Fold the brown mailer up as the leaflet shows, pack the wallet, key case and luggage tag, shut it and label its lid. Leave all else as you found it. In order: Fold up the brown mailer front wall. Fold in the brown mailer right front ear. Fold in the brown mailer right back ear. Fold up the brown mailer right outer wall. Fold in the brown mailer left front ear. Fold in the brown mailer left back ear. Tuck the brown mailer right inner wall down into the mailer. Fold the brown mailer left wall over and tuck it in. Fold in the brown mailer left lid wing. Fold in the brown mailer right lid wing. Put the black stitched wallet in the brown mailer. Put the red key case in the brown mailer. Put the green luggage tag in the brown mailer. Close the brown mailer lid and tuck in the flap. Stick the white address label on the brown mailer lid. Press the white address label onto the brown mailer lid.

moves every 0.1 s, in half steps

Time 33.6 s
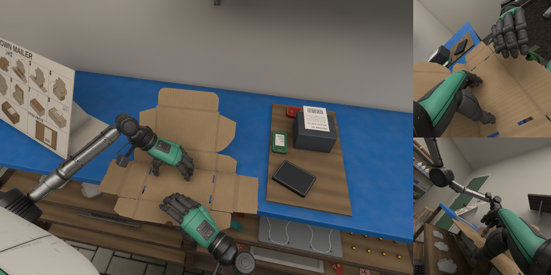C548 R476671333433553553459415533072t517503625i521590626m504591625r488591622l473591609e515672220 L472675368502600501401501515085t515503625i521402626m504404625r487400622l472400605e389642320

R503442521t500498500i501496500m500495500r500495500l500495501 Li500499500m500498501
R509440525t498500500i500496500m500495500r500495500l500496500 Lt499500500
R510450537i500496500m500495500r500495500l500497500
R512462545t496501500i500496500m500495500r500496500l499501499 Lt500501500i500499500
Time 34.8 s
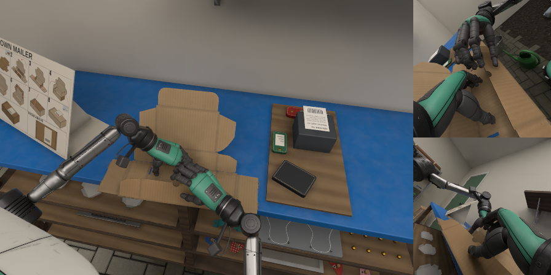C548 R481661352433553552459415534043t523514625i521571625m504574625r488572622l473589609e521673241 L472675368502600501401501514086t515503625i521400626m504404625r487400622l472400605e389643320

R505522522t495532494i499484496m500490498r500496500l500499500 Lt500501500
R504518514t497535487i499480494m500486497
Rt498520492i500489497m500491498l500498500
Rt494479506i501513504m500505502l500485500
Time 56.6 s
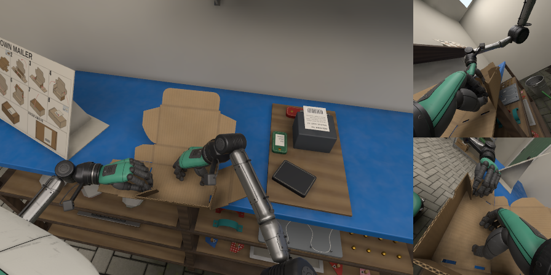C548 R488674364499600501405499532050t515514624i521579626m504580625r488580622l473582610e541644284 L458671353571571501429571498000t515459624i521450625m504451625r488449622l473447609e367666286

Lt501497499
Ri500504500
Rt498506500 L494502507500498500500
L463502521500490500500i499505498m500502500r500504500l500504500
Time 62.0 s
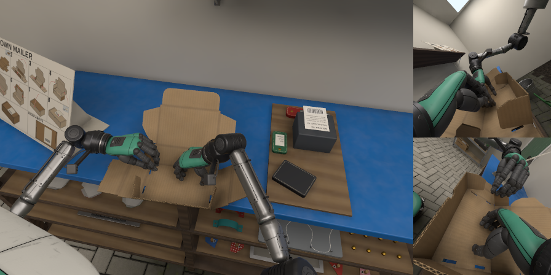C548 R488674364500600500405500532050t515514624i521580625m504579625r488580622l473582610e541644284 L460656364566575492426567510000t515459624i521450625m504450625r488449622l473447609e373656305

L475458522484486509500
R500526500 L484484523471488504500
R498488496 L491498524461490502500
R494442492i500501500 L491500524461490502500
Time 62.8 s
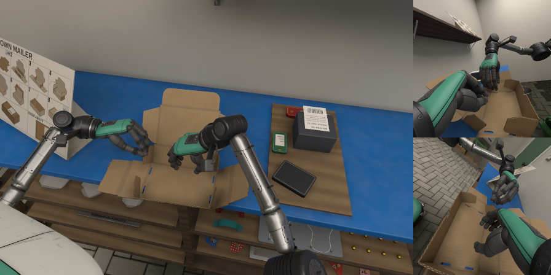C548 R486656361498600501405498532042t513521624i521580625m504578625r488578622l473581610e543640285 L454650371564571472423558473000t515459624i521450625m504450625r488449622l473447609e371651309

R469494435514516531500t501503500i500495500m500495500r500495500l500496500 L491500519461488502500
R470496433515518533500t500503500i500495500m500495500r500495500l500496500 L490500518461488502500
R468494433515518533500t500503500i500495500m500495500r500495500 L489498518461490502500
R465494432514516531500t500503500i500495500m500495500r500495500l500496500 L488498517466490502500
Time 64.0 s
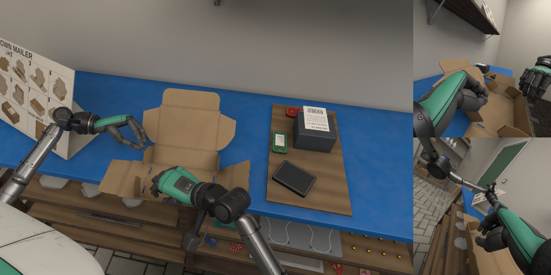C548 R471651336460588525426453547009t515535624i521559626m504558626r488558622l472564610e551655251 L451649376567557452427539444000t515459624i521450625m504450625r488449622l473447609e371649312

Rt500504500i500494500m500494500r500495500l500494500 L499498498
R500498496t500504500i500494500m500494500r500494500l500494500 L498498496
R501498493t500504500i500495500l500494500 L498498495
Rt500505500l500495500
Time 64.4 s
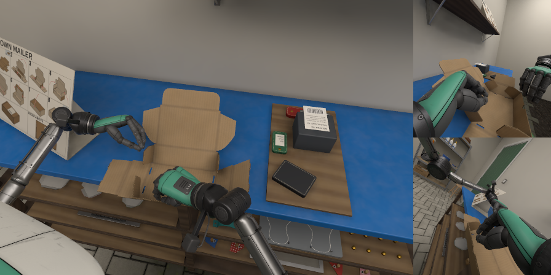C548 R471651335460588525426453547000t515539625i521553626m504551626r488552622l472556610e551654251 L451648375567557452427540444000t515459624i521450625m504450625r488449622l473447609e371649311

Rt500506498i500495498m500498499
Rt502517494i499490496m500495498
Rt502518492i499489495m500495497
Rt502512495i499492497m500497498
R500498500t501502499i500496499m501500500 Lt506497500i500497501m500499501
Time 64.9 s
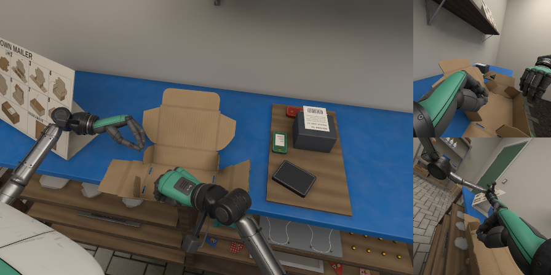C548 R471651335460588525426453547000t514544623i521552626m504549624r488551622l472553610e551654250 L450648375567557452427540444000t515459624i521450625m504450625r488449622l473447609e371649311

Rt501501499i500497499 Lt526485495i502469504m499481506r499492503l499499500
Lt543471483i505435494m499446506r496466506l494487502
Lt541460468i505421474m500420490r495436496l486463498
Rt500503499 Lt519456460i503440467m502425476r496423477l486445485
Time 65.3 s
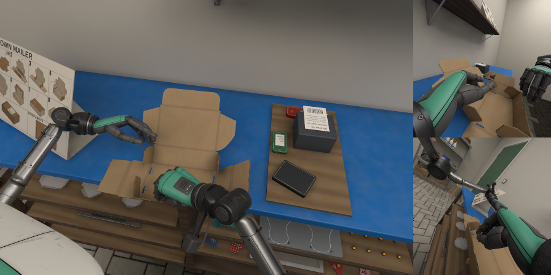C548 R471650335460588525426453547000t515542624i521551626m505550625r488551622l472553610e551654251 L451648375567557452427540444018t551440615i525401626m503412633r485426627l468439611e371649311

Rm499500500 Lt502466466i501470476m502456477r499447476l494448476
Lt495480480i500491490
Lt493490491m500493492r501492492l503489492
Lt493496498m500494493r500494493l501495495
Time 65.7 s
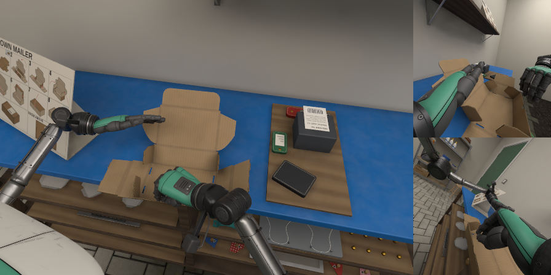C548 R471650335460588525426453547000t514542624i521551626m504550625r488551622l472553610e551654251 L451648375567557452427540444028t561398574i527357598m504352607r483360603l459380588e371649311

R484504479 L500514491500502500500i500499499
R457510449 L501536478498506501500r500497497l500499499
R441530437 L501554469497510499500m500499499l500500499
R439552448 L500558465497510499500
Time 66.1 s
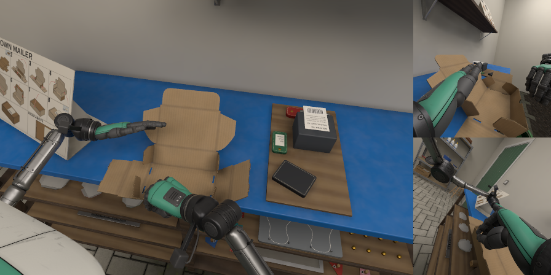C548 R465653328460588525426453547000t514542624i521551626m504550625r488551622l472553610e551656246 L451654371565557450425539447029t555396574i527356596m504347602r482355597l460378587e371651309

R450576477 L502558471497508499500l501500500e497516484
R462590504 L506554480l501501501
R478576519 L505544487507504501500l500498497
R493542523 L500530485519504503500l499497496
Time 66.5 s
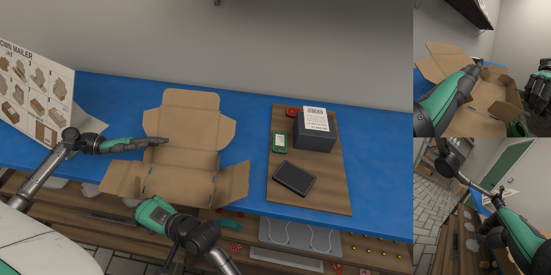C548 R457669326460588525426453548000t514542624i521551626m504550625r488551622l472553610e545661242 L451665367563556447423540450030t555396574i527356596m504347602r483355597l462380589e371654306

R500512520 L494522483526506504500
R503500516 L493520484527508506500l498498497
R502500510 L493522485526508504500l498499497
R502500505 L496524486526508504500l498499497
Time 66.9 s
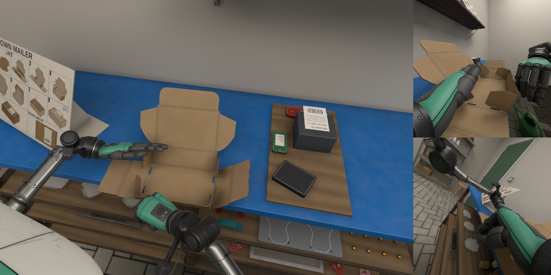C548 R457670330460588525426453547000t514542624i521551626m504550625r488551622l473553610e544661244 L450669364560567456420547462030t555396574i527356596m504347602r483355597l461377586e369656304

R501500506 L496526486526508504500
R502498510 L494526487526508504500l497500498
R501500513 L494528487526508504500l497500498
R502500514 L494532483528508503500l498503501
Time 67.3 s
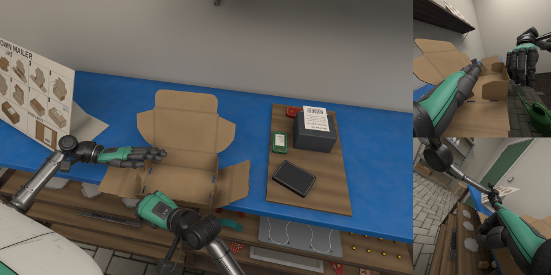C548 R457670331460588525426453547000t514542624i521551626m504550625r488551622l473553610e544661246 L449673362557576468418552476030t555396574i527356596m504347602r483355597l461376584e367657301

R501500517 L496532477521508502500l498503501
R503500516 L497528475l498501499
R501500513 L499524483507502501500l498502500
L500524496516500502500l498501500
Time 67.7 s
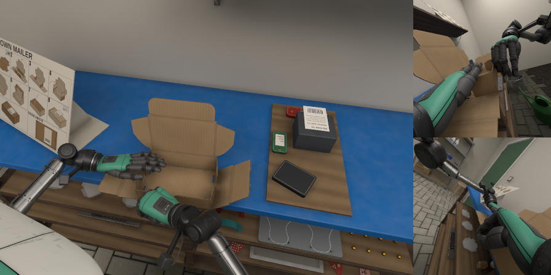C548 R458670334460588525426453547000t514542624i521551626m504550625r488551622l473553610e544661248 L448677358556579476417554485030t555396574i527356596m504347602r483355597l459375581e365659297

L501526508523498503500
L501526513525498502500l499502502
L501520508518498501500l499502504
L499516503505500502500t503501501l500502504
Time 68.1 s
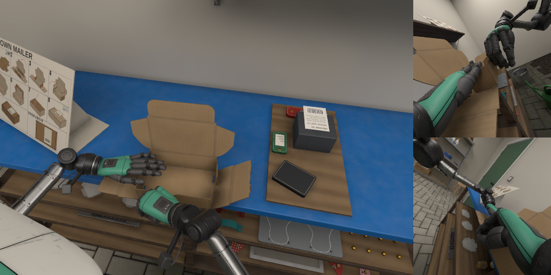C548 R458670334460588525426453547000t514542624i521551626m504550625r488551622l473553610e543661248 L448680361557582490418556494028t555395572i527356596m504347602r483355597l459375580e365661294

R508494488 L500516500l500502504
R520484467 Lt501502503
R547482459t501502500i500498500r500501500l500501500 Ll500503505
R579486466t500501500i500500499m500501500 L501514497t499502504l500504506
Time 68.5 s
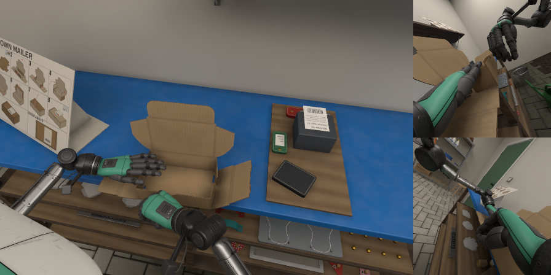C548 R462668329460588525426453547000t515541624i521552626m504550625r488551622l473553610e548658243 L448681361557582491418557494028t555395572i527356596m504347602r483355597l460374580e365661294

R604492477500500500500t500494500i500506500m500508500r500507500l499507500 Lt500502504
R612492480501500502500t500494501i500508501m500507501r500506500l500505500 Lt500502504
R612492480502498505500i500505500m500506500r500506500l500506500e541436426 Lt501502504l499505506
R612494480505496511500t501496500i500504499m500505500r500505500l500504500e514462424 Ll499506507
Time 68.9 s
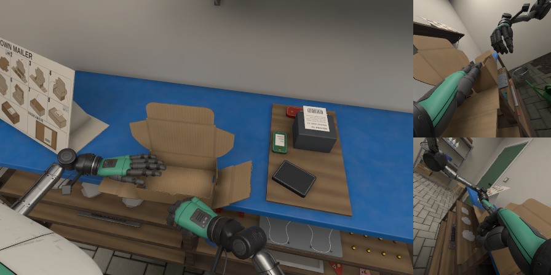C548 R480666324460588526426452547005t514537624i521558626m504556626r488557622l472559610e560645229 L448680361557582491418557495029t554395574i527356596m504347602r483355597l460374582e365661294

R614496481507494515500t501496500i500504499m500506500r500505500l500506500e489492428
R613496484507494516500t500496500i500505500r500504500 Lt503503503l499506507
R615496492509494516500t500496500m500504500r500504500l500504500 Lt501502502
R614498504508496514500t500496500i500504500m500503500r500504500l500503500 Lt503502502l498507507
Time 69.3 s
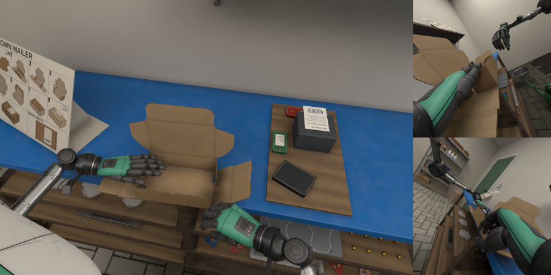C548 R504664320449581529430441541016t515531624i521563625m504563625r488563622l473565610e556645218 L448680361557582491418557495029t554396575i527356596m504347602r483355597l461376584e365661294

R613498512507496515500t500495500i500504500m500504500r500505500l500504500
R612498520507494515500t500493500i500507500m500507500r500507500l500507500e503510531 Ll498506507
R609498528507494516500t500494500e511506548 Lt503503502l498506506
R605496538507494516500e515502563 Ll498506506
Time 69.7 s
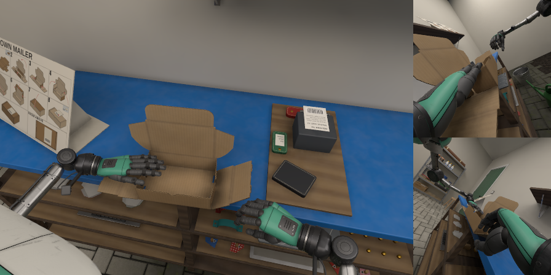C548 R524664323441575532434433536028t515525624i521569625m504569625r488569622l473571610e556648222 L448680361557582491418557495029t555396575i527356596m504347602r483355597l461377585e365661294

R584494559507494516500 Lt503502502l498506506
R557490582508494514500 Lt504502502
R527490600508496514500 Ll497504504
R512490609507496515500
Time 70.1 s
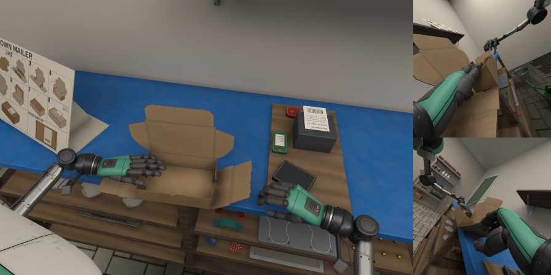C548 R539661338431564534442423528032t515523624i521571625m504571625r488571622l473573610e557650242 L448680360557582491418557495030t557396574i527356596m504347602r483355597l461378586e365661294

R503494584505498511500
R498498545
R499502512 Lt501502502
R499500503500500500500 Ll497505505
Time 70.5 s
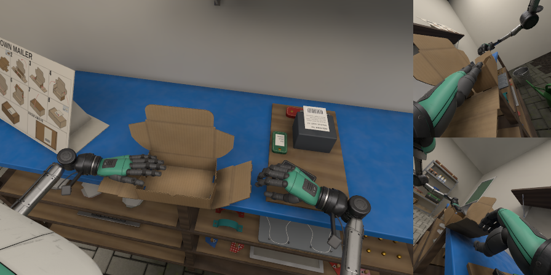C548 R539660348428560534446420526032t515523624i521571625m504571625r488571622l473573610e554650255 L448680361557582492418557495030t556396574i527356596m504347602r483355597l460377585e365661294

hold
Lt501502503
hold
hold
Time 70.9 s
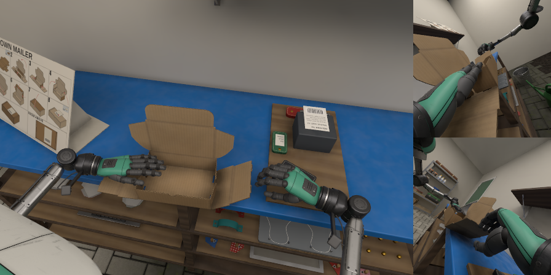C548 R539660348428560534446420525032t515523624i521571625m504571625r488571622l473573610e554650255 L448680360557582492418557495030t556396574i527356596m504347602r483355597l460377585e365661294

R500502504
R501504506
Ll497504504
hold
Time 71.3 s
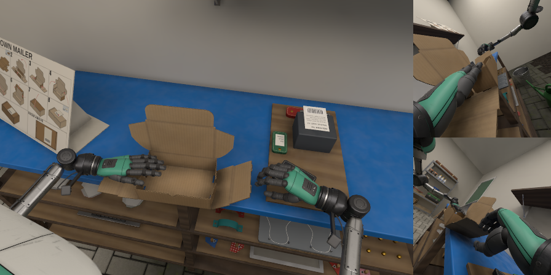C548 R539660349428560534446420525032t515523624i521571625m504571625r488571622l473573610e554650256 L448680360557582492418557495030t556396574i527356596m504347602r483355597l460377585e365661294

hold
R477528508501488502500t500498500i500502500m500502500r500502500l500502500
R454548514502478504500 Ll498505505
R447530518502476504500t500496500i500504500m500504500r500504500l500504500
